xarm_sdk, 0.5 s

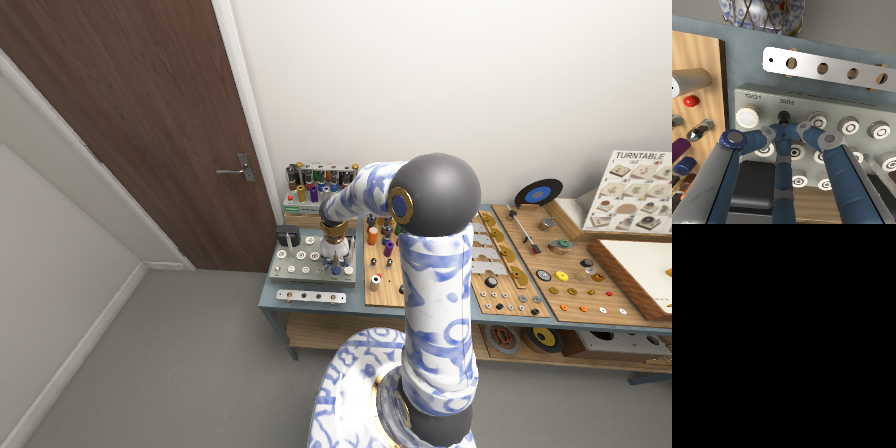R 418 182 967, 0 0 -100, 37 93 0, 1, tips 0 -9 145, 8 4 146, -6 3 146. Base. Head 3 48. Camera 18 155 1613, 67 4 -74, 5 -100 0
arm.set_servo_cartesian([417.6, 182.1, 966.7, 180.0, 0.2, 158.4])
arm.set_gripper_position(5)
arm.move_thumb(0.0, -8.6, 144.9)
arm.move_index(8.1, 4.4, 145.9)
arm.move_middle(-6.5, 3.4, 146.1)
base.move(0.0, 0.0, 0.0)
head.move(3.1, 48.0)

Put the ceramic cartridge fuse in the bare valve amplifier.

arm.set_servo_cartesian([416.6, 182.1, 962.5, 180.1, 0.2, 158.4])
arm.set_gripper_position(0)
arm.move_thumb(0.0, -7.9, 145.3)
arm.move_index(6.8, 4.1, 145.7)
arm.move_middle(-5.6, 3.0, 146.1)
